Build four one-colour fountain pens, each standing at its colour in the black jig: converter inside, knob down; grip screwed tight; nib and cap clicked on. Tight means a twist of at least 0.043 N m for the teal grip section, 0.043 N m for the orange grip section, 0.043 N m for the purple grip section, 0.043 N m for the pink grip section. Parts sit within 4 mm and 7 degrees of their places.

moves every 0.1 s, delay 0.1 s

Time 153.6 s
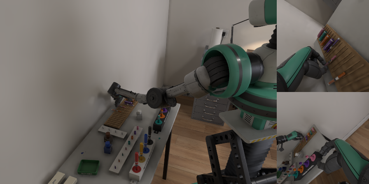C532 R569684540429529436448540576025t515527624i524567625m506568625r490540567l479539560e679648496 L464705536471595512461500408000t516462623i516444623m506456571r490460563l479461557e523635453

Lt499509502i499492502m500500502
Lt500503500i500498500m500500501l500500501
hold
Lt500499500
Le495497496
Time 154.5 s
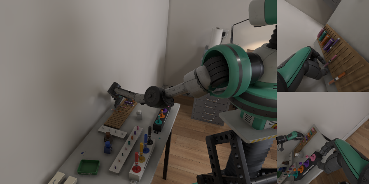C532 R569684540429529436448540576025t515527624i524567625m506568625r490540567l479539560e679648496 L464705536471595512461500408008t515469625i516438625m506457574r490460566l478461559e520633451

Le491492495
Le491491496
Le492491497
Le493491498
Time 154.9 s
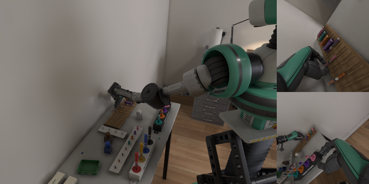C532 R569684540429529436448540576025t515527624i524567625m506568625r490540567l479539560e679648496 L464705536471595512461500408007t515469625i516438625m506457574r490460566l478461559e516630449

hold
hold
hold
Lt500496500i500502500
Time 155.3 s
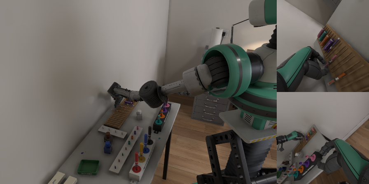C532 R569684540429529436448540576025t515527624i524567625m506568625r490540567l479539560e679648496 L464705536471595512461500408007t515469625i516438625m506457574r490460566l478461559e515628449

Lt500494500i500504500
hold
Lt500495500i500504500
Lt500495500i500504501
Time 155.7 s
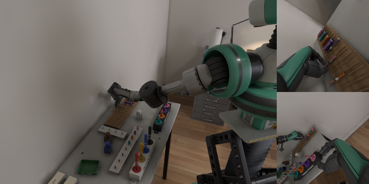C532 R569684540429529436448540576025t515527624i524567625m506568625r490540567l479539560e679648496 L464705536471595512461500408000t515464625i516441625m506457574r490460566l478461559e515628449

Lt500495500i500504501
Lt500498499i500502499
Lt501494498i501507497m500500499r500500499l501500499
Lt501490496i502511495m500500497r500500497l501500497
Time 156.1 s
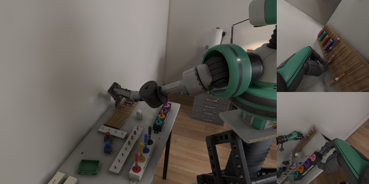C532 R569684540429529436448540576025t515527624i524567625m506568625r490540567l479539560e679648496 L464705536471595512461500408000t515462625i516443626m506457574r490460566l478461559e515628449

Lt501487495i502512495
Lm500500497r500500497
Lt502487496m500500497r500500497l501500498
Lt502488496i502512496m500500497l501499498
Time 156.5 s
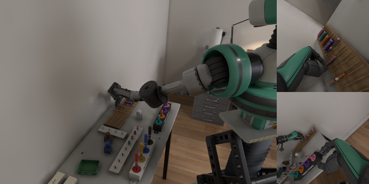C532 R569684540429529436448540576025t515527624i524567625m506568625r490540567l479539560e679648496 L464705536471595512461500408000t515461624i516444625m506456571r490460562l479461556e515628449

Lm500500497r500500497l500500498
Lm500500497r500500497l500500498
hold
Lm500500497r500499498l500499498
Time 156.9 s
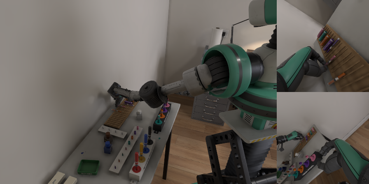C532 R569684540429529436448540576025t515527624i524567625m506568625r490540567l479539560e679648496 L464705536471595512461500408000t515461624i516444625m506456567r491460559l479460554e515628449

L500497500e497496498
L500494500
L500486500m500499498r499499499l500499499
L501479499501500500500
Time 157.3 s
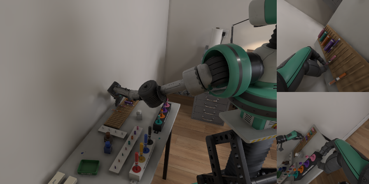C532 R569684540429529436448540576025t515527624i524567625m506568625r490540567l479539560e679648496 L464703536471595512461500408000t515461624i516444625m507456565r491459557l479459552e514627448

L505472498502500503500
L511467497504501507500r500499499l500499499
L521465496506502513500
L529466495508502517500
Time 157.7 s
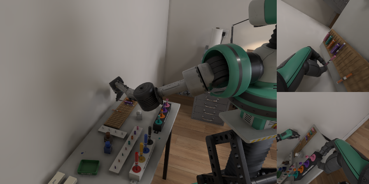C532 R569684540429529436448540576025t515527624i524567625m506568625r490540567l479539560e679648496 L467691535464592516461501408000t515461624i516444625m507455563r490458556l478458551e508623437

L536471496509503518500
L538476497509503516500
L538479498509503515500
L539481497509503516500e509513474
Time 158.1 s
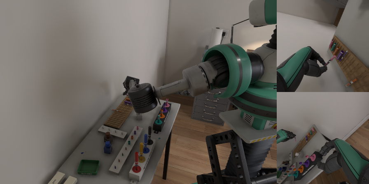C532 R569683540429529436448540576025t515527624i524567625m506568625r490540567l479539560e679648496 L480679534444577529457502410000t515461624i516444625m507455563r490458556l478458551e503614421

L543482496510503517500
L546483494511502519500
L552484494512502522500
L557487493512502524500
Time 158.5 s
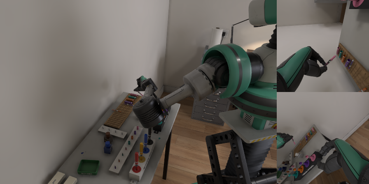C532 R569684540429529436448540576025t515527624i524567625m506568625r490540567l479539560e679648496 L498671532429556542452505413000t515461624i516444625m507455563r490458556l478458551e508622410

L559490493513502525500
L558493493513502525500e563549482
L554498493513502524500e565540486
L550502495512502523500e551527492
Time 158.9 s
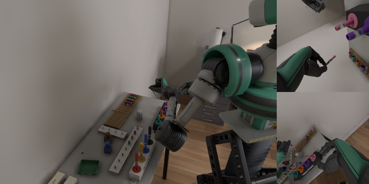C532 R569684540429529436448540576025t515527624i524567625m506568625r490540567l479539560e679648496 L521666528418521553447505415000t515461624i516444625m507455563r490458556l478458551e529643401

L546508496511502524500e529515500
L542510497512502524500e511509508
L534510497512503522500
L525510498510503518500
